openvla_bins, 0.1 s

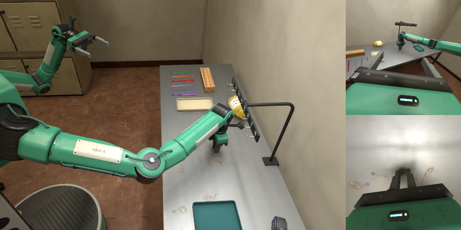R 196 151 1115, 1 75 67, 19 65 -73, 18. L -339 -296 1099, 86 45 -24, -49 59 -65, 110. Camera 865, 0 -75 -66

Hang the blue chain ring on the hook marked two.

128 128 128 128 128 128 35 128 128 128 128 128 128 255
